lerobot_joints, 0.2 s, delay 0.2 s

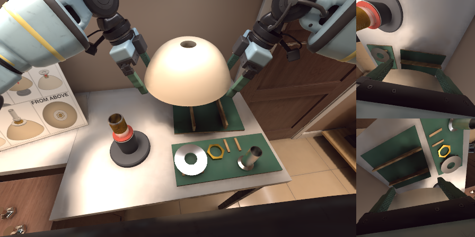R joints 120 48 -80 97 -77 84 -27, 539 -198 203, 7 34 -94, -98 22 1, 110. L joints 115 20 -74 73 98 -91 136, 584 49 199, -4 -34 -94, 99 -14 1, 110. Torso joints 412. Base. Head -6 52. Camera 188 -8 482, 62 -6 -78, -10 -99 0
{"right_j1.pos": 119.6, "right_j2.pos": 47.9, "right_j3.pos": -80.4, "right_j4.pos": 97.3, "right_j5.pos": -76.6, "right_j6.pos": 83.7, "right_j7.pos": -26.8, "right_grip.pos": 100, "left_j1.pos": 115.2, "left_j2.pos": 19.6, "left_j3.pos": -73.6, "left_j4.pos": 72.8, "left_j5.pos": 97.9, "left_j6.pos": -90.6, "left_j7.pos": 136.3, "left_grip.pos": 100, "t1.pos": 412.2, "forward.pos": 0.0, "left.pos": 0.0, "turn_left.pos": 0.0, "pan.pos": -5.9, "tilt.pos": 51.6}

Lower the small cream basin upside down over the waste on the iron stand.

{"right_j1.pos": 120.6, "right_j2.pos": 42.2, "right_j3.pos": -80.3, "right_j4.pos": 107.1, "right_j5.pos": -78.7, "right_j6.pos": 79.4, "right_j7.pos": -11.4, "right_grip.pos": 100, "left_j1.pos": 112.9, "left_j2.pos": 33.5, "left_j3.pos": -70.5, "left_j4.pos": 90.3, "left_j5.pos": 101.2, "left_j6.pos": -91.3, "left_j7.pos": 140.9, "left_grip.pos": 100, "t1.pos": 412.9, "forward.pos": 0.0, "left.pos": 0.0, "turn_left.pos": 0.0, "pan.pos": -6.0, "tilt.pos": 51.5}
